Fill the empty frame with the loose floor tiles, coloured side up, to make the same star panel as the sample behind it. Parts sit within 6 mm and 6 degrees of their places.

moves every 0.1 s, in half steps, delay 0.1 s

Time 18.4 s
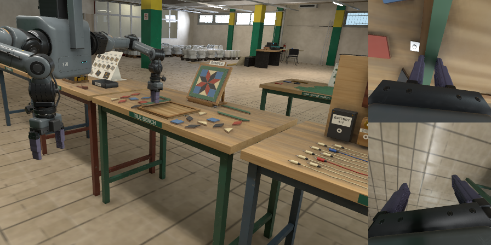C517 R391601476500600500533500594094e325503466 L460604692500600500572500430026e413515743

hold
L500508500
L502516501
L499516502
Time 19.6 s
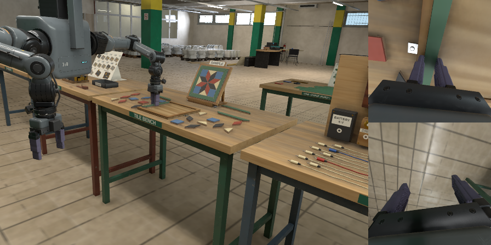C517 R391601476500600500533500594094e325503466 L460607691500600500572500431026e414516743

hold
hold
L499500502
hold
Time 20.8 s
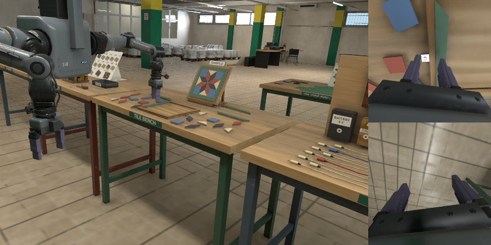C517 R391601476500600500533500594094e324503466 L460600704500600500549500413040e406512746

L504500592500562500500e457484510
L505500590500562500500e470470504
L504500592500562500500e476468502
L504500592500564500500
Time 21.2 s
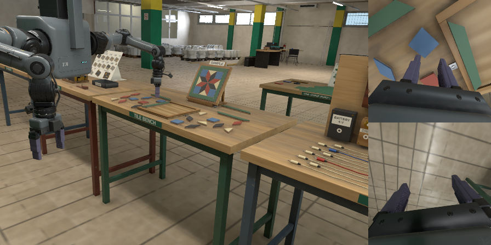C517 R391601476500600500533500594094e324503466 L460600724499600500504500400040e397508748

L504498592501564498500
L502500591501562498500
L501500588500560500500
L502500577500554500500
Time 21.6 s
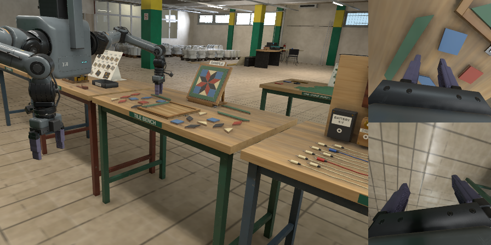C517 R391601476500600500533500594094e325503466 L461600744500600500458500409040e393504748

L503500564500546500500
L502500545501532498500
L500500528501520498500
L499500513502510501500
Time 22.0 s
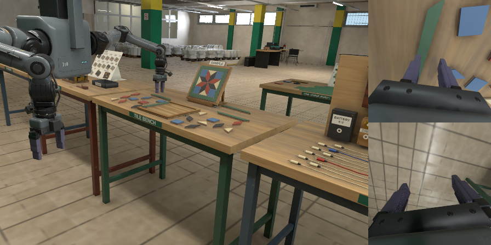C517 R391601476500600500533500594094e325503466 L461600757500600500433500426040e394502748

hold
hold
hold
B500500498
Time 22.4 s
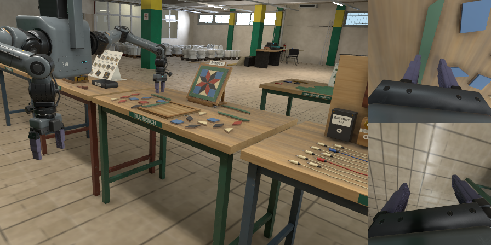C517 R391601476500600500533500594094e325503466 L461600758500600500431500428040e394502748

B501502488
B502503474
B502503469
B501501478
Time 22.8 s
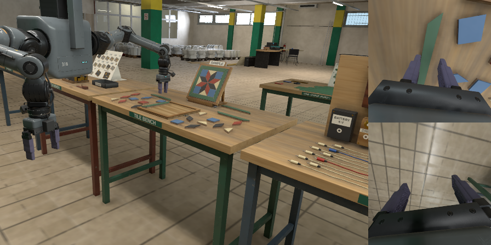C517 R385601475500600500538500592094e320503468 L470600752500600500427500432040e400502747

hold
hold
hold
hold
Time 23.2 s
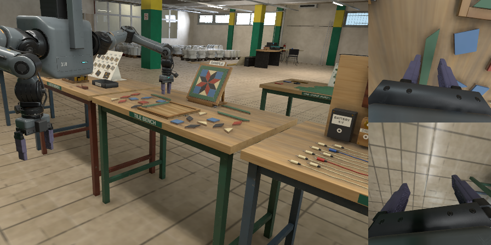C517 R381601474500600500541500591094e314503469 L473600749500600501425500433040e406502745

hold
L500500500
hold
hold
hold
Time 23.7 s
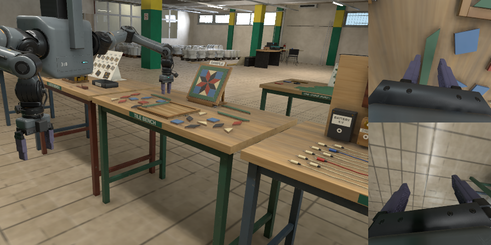C517 R382601474500600500541500591094e315503469 L473600749500600500425500433040e406502745

L502520501
L501536503
L501536503
L502526501
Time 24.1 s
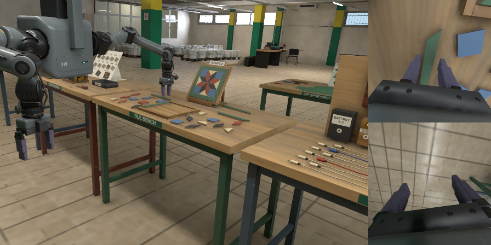C517 R382601474500600500541500591094e315503469 L473605750499600500425500433040e407503745

L500522500
L500516500
L500508500
hold
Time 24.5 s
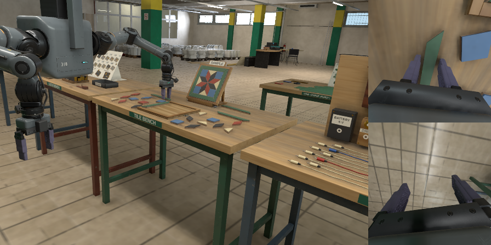C517 R382601474500600500541500591094e315503469 L474609750500600500425500433040e409505744

hold
L500500500498502499460
hold
L499500502500500500500
hold
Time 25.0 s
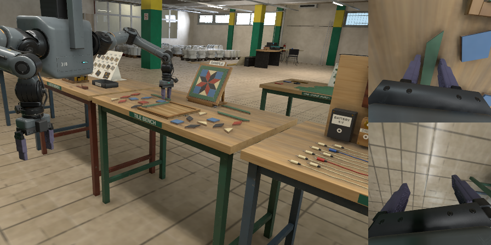C517 R382601474500600500541500591094e315503469 L474610750500600500425500434040e409504744

L500500500
hold
L500496500
L500478500
L500458496
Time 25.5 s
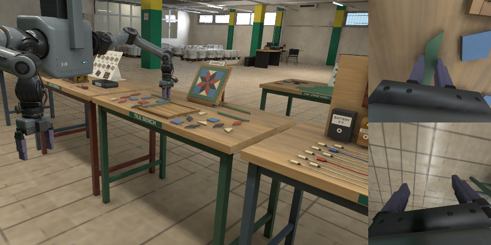C517 R382601474500600500541500591094e315503469 L473609750500600500425500434026e409504744

L500456472
L501468441500498500500
L501484409
L499496387499498502500e512518500
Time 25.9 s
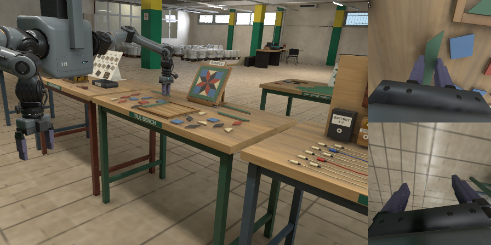C517 R382601475500600500541500591094e315503469 L474601744500600500425500433026e406502745

L500500378499498502500
L501500376500498500500
L500500378500498500500
L500500378500498500500
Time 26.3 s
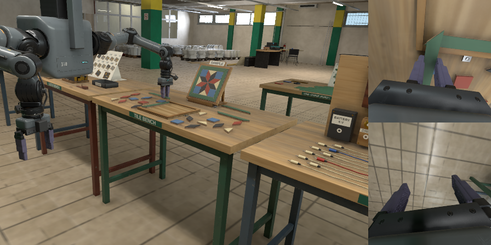C517 R382601474500600500541500591094e315503469 L474601718500600500427500432026e410506744

L500498378500496500500
L498498384
L500500415
L500500447
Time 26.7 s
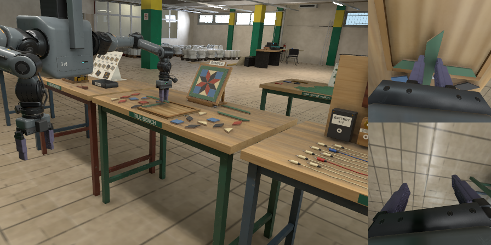C517 R382601474500600500541500591094e315503469 L473601691501600500428500430026e423513740

L500500463
L499500465
Re499500502 L500500463501498503500e528508483
L500498463e530502483
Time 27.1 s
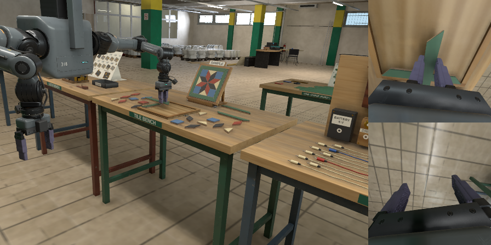C517 R382601474500600500541500591094e315503469 L473601681500600500428500430026e429517736

L502496451e539500476
L499500417500498500500e561498456
L499500392e576494437
L500502394e576488430
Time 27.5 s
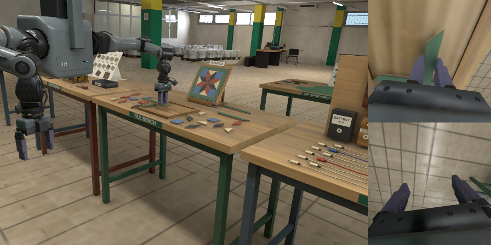C517 R381601475500600500541500591094e315503469 L473601668500600500429500429026e438518729

L499506417502498501500e561482436
L500510443e544482451
Re500502500 L499510465e524488470
L499504486e511492485
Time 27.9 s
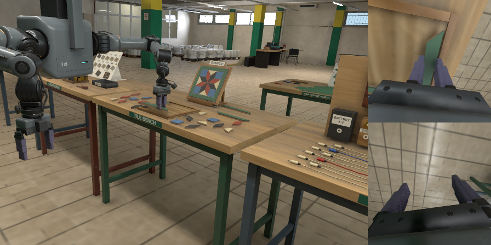C517 R382601474500600500541500591094e314503469 L473602650500600501430500428026e452514716

hold
hold
L500500500
L500502500
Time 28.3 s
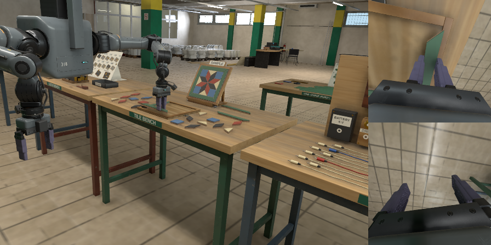C517 R382601474500600500541500591094e315503469 L473603648500600501430500428026e453513714

L503504502
L503510502e503496499
L502516501e504494497
L501516498e505496496
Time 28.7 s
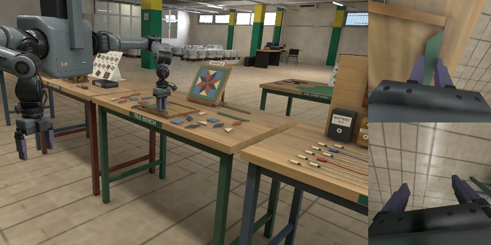C517 R382601474500600500541500591094e315502469 L474604648500600501430500428026e454513714

L497510498500498500500
L496506495
L498504499
L500502500
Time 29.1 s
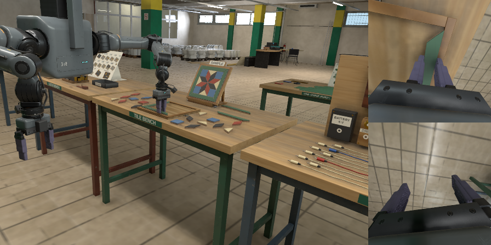C517 R382601474500600500541500591094e315502469 L473607647500600501431500428026e454513713

hold
hold
L500500500500500500514
hold
hold
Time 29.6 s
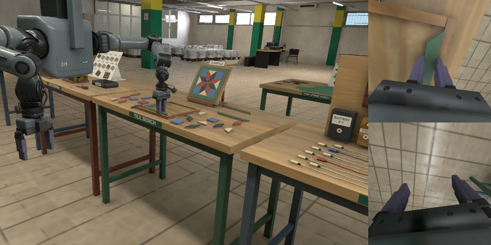C517 R382601474500600500541500591094e315502469 L473607647500600500431500428026e454513713

hold
hold
hold
L500496500
L500486500
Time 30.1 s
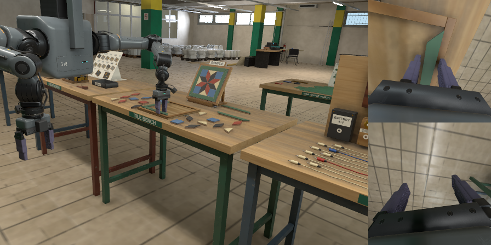C517 R382601474500600500541500591094e315503469 L473607647500600500431500428040e454513713

L507474508
L523468529e485472519
L541472553500502500500
L561482576
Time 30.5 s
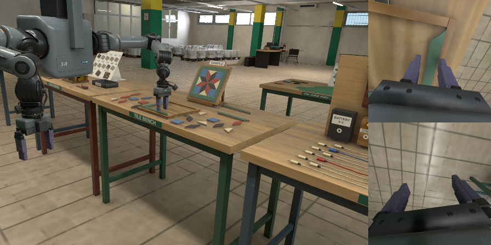C517 R381601474500600500541500591094e315502469 L475603650500600500431500428040e452510715

L571496590501502503500
L573500594500504500500
L574500592
L576500593500502500500
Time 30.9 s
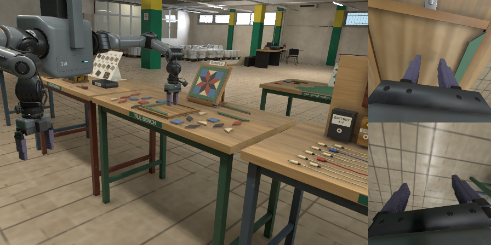C517 R382601474500600500541500591094e315502469 L492600671500600500429499430040e445511723

L575500595500504500500
L576500593501504498500e506496494
L572502589e512490486
L564500577501502498500
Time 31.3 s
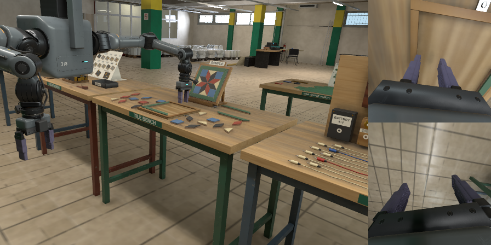C517 R382601474500600500541500591094e315502469 L506600690499600499427499431040e445511723

L552498563
L536500546
L524502527
L511500513
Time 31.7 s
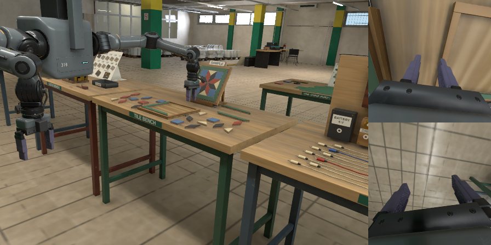C517 R382601474500600500541500591094e314503469 L518600704500600499427499432040e449510719

hold
hold
hold
B504499500
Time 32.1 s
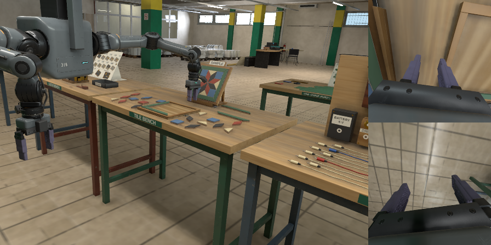C517 R382601474500600500541500591094e314503469 L519600705500600500427500432040e450510718

L500500500500502500500 B512496500
B522492500
B532488500
B540485500
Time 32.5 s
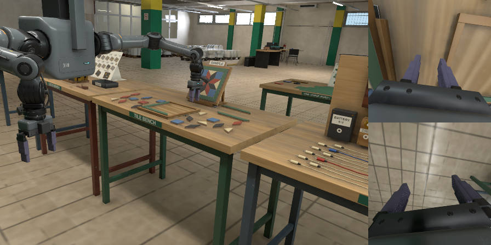C517 R386601470500600500541500591094e318503466 L524600701500600500426500432040e454510714

B547483499
B553481499
B558479500
B561478500
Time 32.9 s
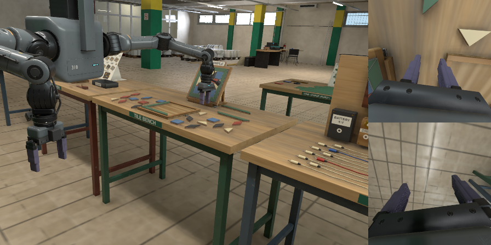C517 R403601454500600500541500591094e333503451 L541600685500600500426500433040e470510699

B562478499
B562478499
B560478500
B556479500
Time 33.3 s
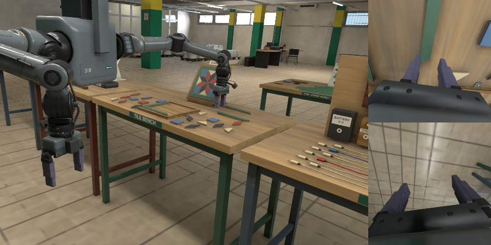C517 R424601433500600500541500591094e354503431 L562600664500600500426500433040e491510679

B551482500
B545484500
L498500503 B538487500
B529490499
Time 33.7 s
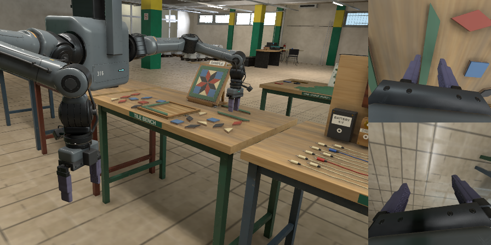C517 R441601417500600500541500591094e372503414 L579600648500600500426500433040e508510662

B519493499
B510496500
hold
hold
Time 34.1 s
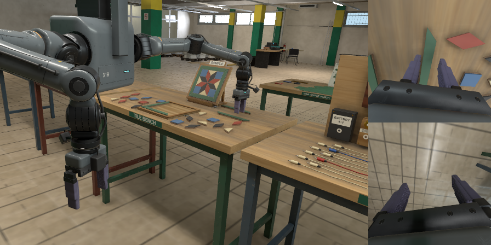C517 R446601411500600500541500591094e379503407 L585600642500600500426500433040e516510655

hold
hold
hold
hold
